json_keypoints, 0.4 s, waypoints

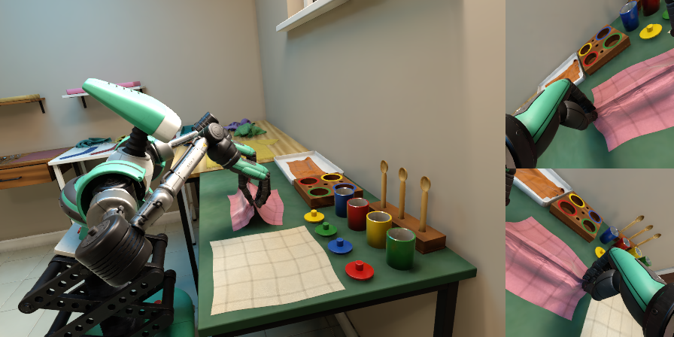R 504 -265 847, -1 1 -100, 100 -4 -1, 0, tips 14 32 124, 20 46 124, 4 45 124, -13 47 121, -28 49 109. L 516 -67 846, 2 0 -100, -100 4 -2, 0, tips 16 -35 124, 17 -49 125, 4 -45 125, -12 -47 121, -27 -49 109. Base. Camera 376 -1006 1189, 16 94 -31, 97 -20 -11
{"right": {"points": [505.2, -265.5, 967.1, 494.3, -264.1, 847.2, 514.3, -264.9, 847.0], "thumb": [14.2, 32.2, 123.7], "index": [19.6, 46.2, 124.0], "middle": [4.0, 44.8, 124.2], "ring": [-12.8, 46.9, 121.3], "little": [-28.0, 48.6, 109.2]}, "left": {"points": [513.5, -67.3, 965.9, 505.5, -66.7, 845.8, 525.5, -67.6, 846.1], "thumb": [15.7, -35.2, 123.9], "index": [17.2, -48.8, 124.9], "middle": [3.8, -45.2, 124.9], "ring": [-12.1, -47.0, 121.2], "little": [-27.4, -49.1, 109.4]}, "base": [0.0, 0.0, 0.000]}

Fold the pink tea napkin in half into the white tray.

{"right": {"points": [513.2, -258.3, 1010.6, 502.0, -256.9, 890.7, 522.0, -257.8, 890.5], "thumb": [17.2, 50.0, 117.8], "index": [19.4, 37.9, 119.9], "middle": [4.7, 40.4, 121.6], "ring": [-12.8, 46.8, 121.3], "little": [-27.9, 49.4, 109.1]}, "left": {"points": [519.5, -60.5, 1010.2, 511.3, -59.8, 890.0, 531.3, -60.6, 890.3], "thumb": [16.7, -52.3, 117.9], "index": [19.2, -36.3, 119.6], "middle": [4.7, -41.0, 122.7], "ring": [-12.1, -47.6, 121.2], "little": [-27.5, -49.4, 108.9]}, "base": [0.2, 0.0, 0.000]}
